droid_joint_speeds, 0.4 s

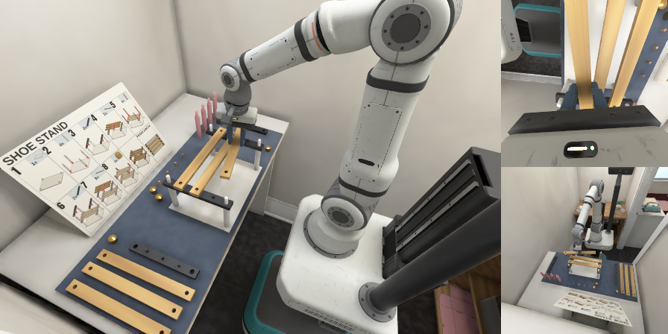R joints 17 2 125 -1 52 63, 418 -111 1054, 0 -1 -100, 98 18 0, 27. Torso joints 503. Base. Camera 198 428 1572, 20 -64 -74, -93 -35 6

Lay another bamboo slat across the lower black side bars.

[-0.33, -0.08, 0.18, 0.00, -0.07, 0.73, 0.84, 0.000, 0.000, 0.000, 0.000]
